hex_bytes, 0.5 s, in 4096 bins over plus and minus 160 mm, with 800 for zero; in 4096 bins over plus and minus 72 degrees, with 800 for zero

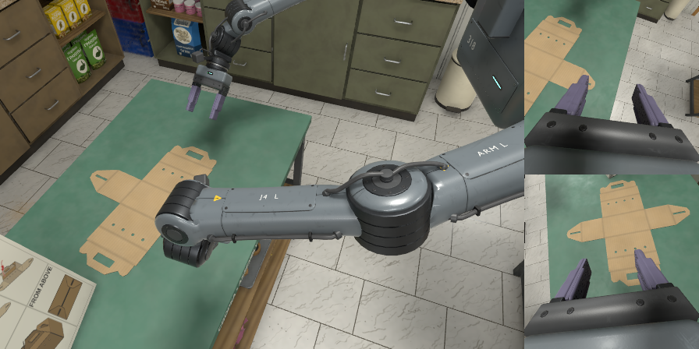R -187 714 838, -35 67 -65, -88 -1 47, 70. L -96 683 464, 16 67 73, 98 0 -22, 70. Base. Camera 919, -1 77 64, 100 2 0

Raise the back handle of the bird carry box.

6667FB97080080080041666D80096B800800800416800800800
